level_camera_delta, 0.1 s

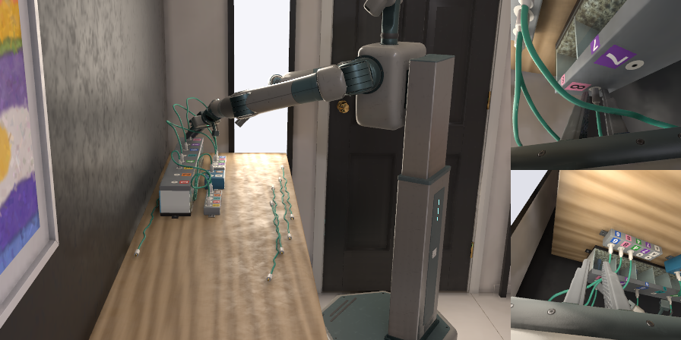R -72 655 2923, -67 72 -19, 28 0 -96, 22. L -290 690 2824, -52 60 61, -76 0 -65, 22. Base. Camera 827, 0 29 96, 100 -1 0

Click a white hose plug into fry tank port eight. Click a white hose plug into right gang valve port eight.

R534510491505492485500 L505496495500500500505 B500500500
